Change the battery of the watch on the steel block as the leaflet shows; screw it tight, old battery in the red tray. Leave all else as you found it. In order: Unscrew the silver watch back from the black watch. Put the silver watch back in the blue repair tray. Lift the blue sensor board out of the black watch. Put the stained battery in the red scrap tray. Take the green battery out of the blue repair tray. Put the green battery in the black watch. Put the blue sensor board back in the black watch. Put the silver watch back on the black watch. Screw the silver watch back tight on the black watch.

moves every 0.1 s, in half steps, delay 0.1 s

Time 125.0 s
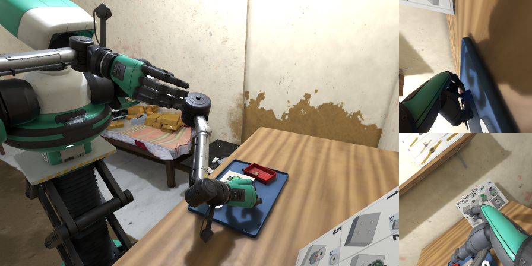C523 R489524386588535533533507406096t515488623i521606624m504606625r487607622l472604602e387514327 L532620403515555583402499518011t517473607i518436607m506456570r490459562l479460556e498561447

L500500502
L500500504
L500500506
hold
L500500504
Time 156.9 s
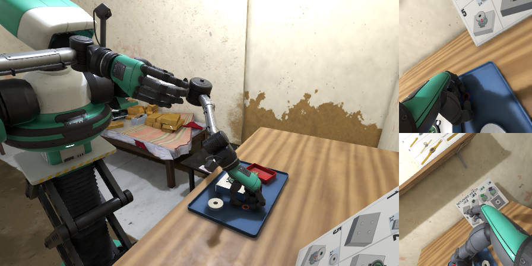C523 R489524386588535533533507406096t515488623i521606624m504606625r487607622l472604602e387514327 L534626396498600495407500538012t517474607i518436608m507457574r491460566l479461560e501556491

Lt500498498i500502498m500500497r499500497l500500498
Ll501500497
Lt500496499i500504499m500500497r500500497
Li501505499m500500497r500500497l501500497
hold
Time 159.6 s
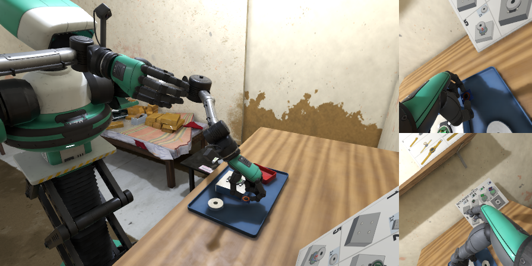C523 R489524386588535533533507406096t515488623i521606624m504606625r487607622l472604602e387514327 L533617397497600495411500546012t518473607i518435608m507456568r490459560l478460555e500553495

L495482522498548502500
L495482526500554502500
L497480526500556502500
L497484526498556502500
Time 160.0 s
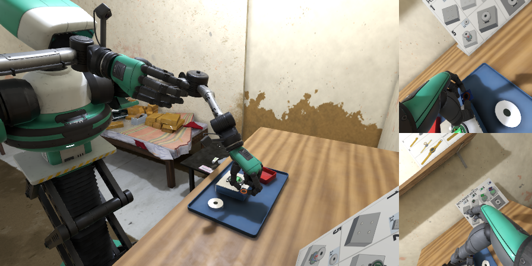C523 R489524386588535533533507406096t515488623i521606624m504606625r487607622l472604602e387514327 L532614402495600496429499571012t518473607i518435608m507456568r490459560l478460555e498550502

L497486524498558502500
L497490524500558500500
L497492526500556500500
L495496526500556502500
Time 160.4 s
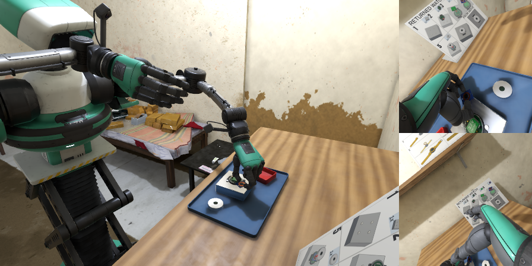C523 R489524386588535533533507406096t515488623i521606624m504606625r487607622l472604602e387514327 L531612407492600498463499593012t518473607i518435608m507456568r490459560l478460555e496548507

L495496524500558502500
L495498524500558502500
L495500524498558502500e508500484
L493502524500558502500
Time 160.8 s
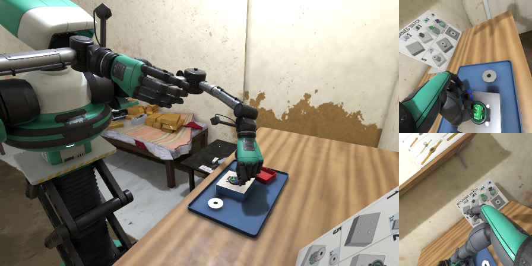C523 R489524386588535533533507406096t515488623i521606624m504606625r487607622l472604602e387514327 L530611412490599501507499600012t518473607i518435608m507456568r490459560l478460555e496548506

L495502524500556500500
L493504524500556500500
L495504524500552500500
L496506518502542500500
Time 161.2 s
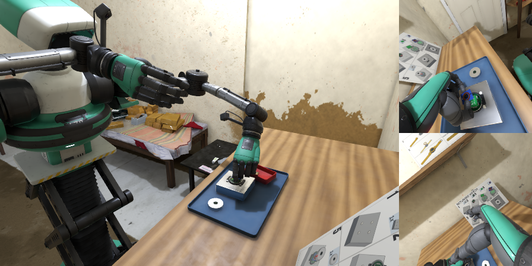C523 R489524386588535533533507406096t515488623i521606624m504606625r487607622l472604602e387514327 L529612417491599504545500589012t518473607i518435608m507456568r490459560l478460555e498550501

L498510514502530500500
L498510508502518502500
L500508502
L500504500500502500500
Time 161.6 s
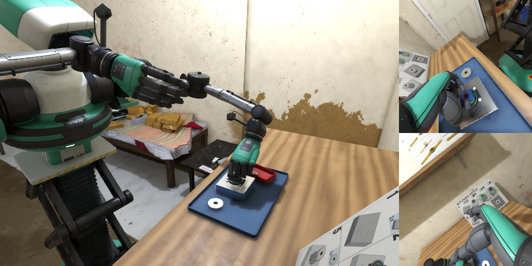C523 R489524386588535533533507406096t515488623i521606624m504606625r487607622l472604602e387514327 L529614419491599506558500582012t518473607i518435608m507456568r490459560l478460555e499551498

hold
hold
hold
L500502500
L500504500500500502500
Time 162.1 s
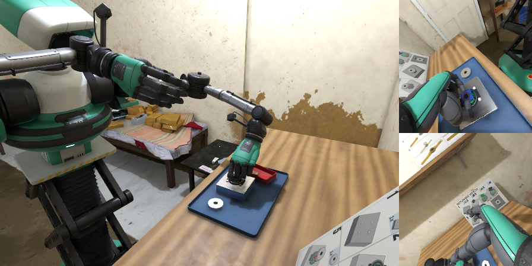C523 R489524386588535533533507406096t515488623i521606624m504606625r487607622l472604602e387514327 L529614419491599506558500582012t518473607i518435608m507456568r490459560l478460555e499551498

L498504500
L500504500500500502500
L500504500
L500504500
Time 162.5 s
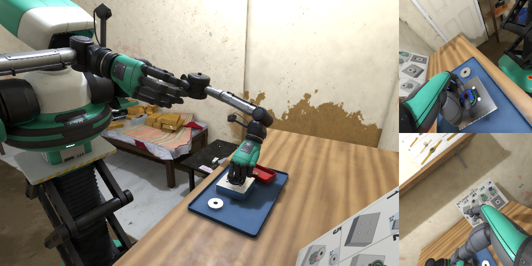C523 R489524386588535533533507406096t515488623i521606624m504606625r487607622l472604602e387514327 L529615419490599506558501582012t518473607i518435608m507456568r490459560l478460555e499552497

L498504500
L500508500
L500500500
hold
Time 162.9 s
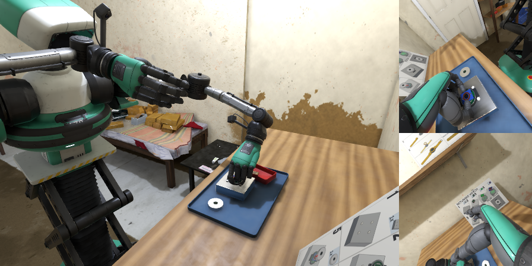C523 R489524386588535533533507406096t515488623i521606624m504606625r487607622l472604602e387514327 L529616419490599506558501582011t518472607i518436608m507456568r490459560l478460555e500552497

hold
hold
L500498500
hold
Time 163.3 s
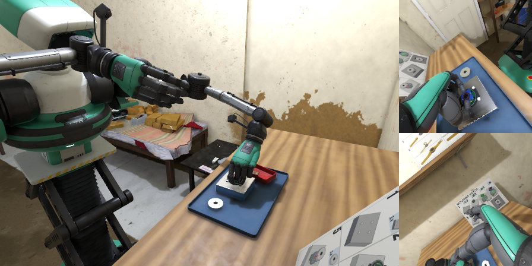C523 R489524386588535533533507406096t515488623i521606624m504606625r487607622l472604602e387514327 L529615419490599506558501582011t518472607i518436608m507456568r490459560l478460555e500552497

L498500500500502500500
L498500498500508500500
L498500498500512500500
L500500498
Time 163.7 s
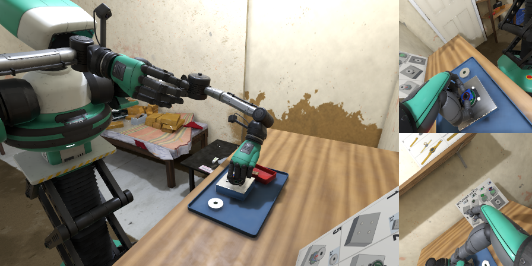C523 R489524386588535533533507406096t515488623i521606624m504606625r487607622l472604602e387514327 L529615419490599507561501579011t518472607i518436608m507456568r490459560l478460555e500552496

hold
L500500500
hold
hold
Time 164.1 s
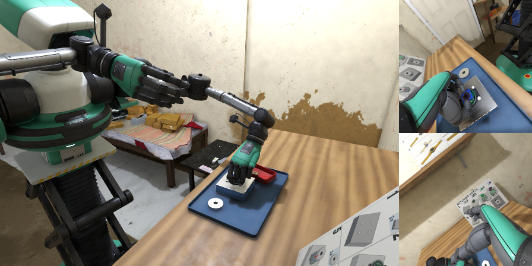C523 R489524386588535533533507406096t515488623i521606624m504606625r487607622l472604602e387514327 L529615419490599507562501578011t518472607i518436608m507456568r490459560l478460555e500552496

L498500500
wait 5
L500500500500504500500
hold
L502502500
hold
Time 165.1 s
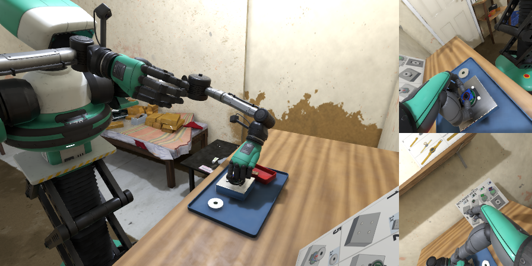C523 R489524386588535533533507406096t515488623i521606624m504606625r487607622l472604602e387514327 L529615419490599507563501577011t518472607i518436608m507456568r490459560l478460555e500553495

L500502500
hold
hold
L500502500
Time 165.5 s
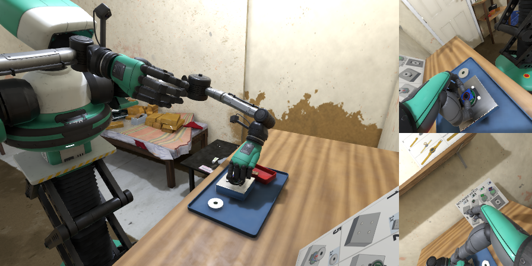C523 R488524386588535533533507406096t515488623i521606624m504606625r487607622l472604602e387514327 L529615419490599507563501577011t518473607i518436608m507456568r490459560l478460555e500553495

hold
L500502502500500498500
L500502502498498496500
L498502502498498496500
L500502504498498496500
L500502502498498498500
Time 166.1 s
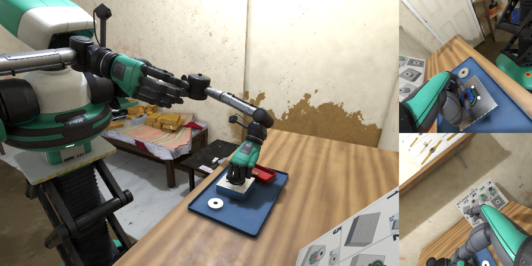C523 R489524386588535533533507406096t515488623i521606624m504606625r487607622l472604602e387514327 L529616419492600506563500578011t518472607i518436608m507456568r490459560l478460555e500552497

L500502502498498498500
L500502500
hold
hold
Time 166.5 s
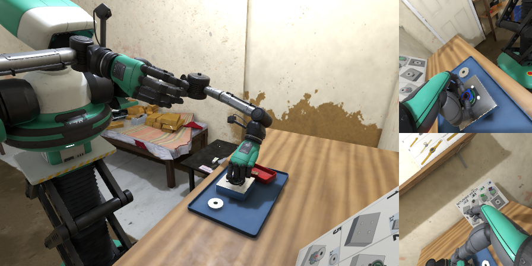C523 R489524386588535533533507406096t515488623i521606624m504606625r487607622l472604602e387514327 L529616419494600504562500578011t518472607i518436608m507456568r490459560l478460555e499552498

hold
hold
L500504502500498498500
L498504502498498498500
hold
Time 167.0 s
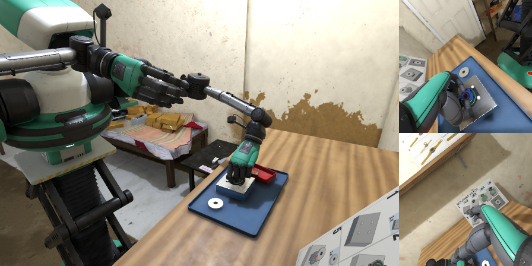C523 R489524386588535533533507406096t515488623i521606624m504606625r487607622l472604602e387514327 L529616419494600504562500579011t518472607i518436608m507456568r490459560l478460555e499552498

hold
L500504500
hold
hold
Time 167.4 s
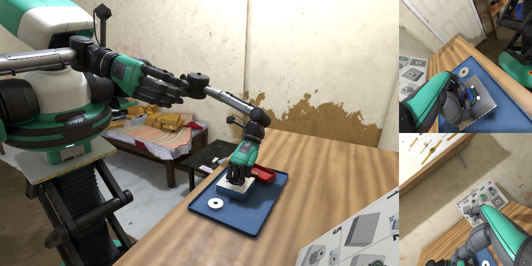C523 R489524386588535533533507406096t515488623i521606624m504606625r487607622l472604602e387514327 L529616419495600503561501579011t518472607i518436608m507456568r490459560l478460555e499552499

hold
hold
L500504500
hold
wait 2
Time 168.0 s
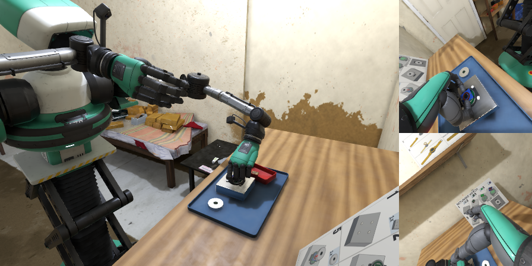C523 R488524386588535533533507406096t515488623i521606624m504606625r487607622l472604602e387514327 L529616419495600503561501579011t518472607i518436608m507456568r490459560l478460555e499552499

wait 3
L500502500i500503499
Lt500499500i500501500
Lt500501500i500499500
Lt500502500
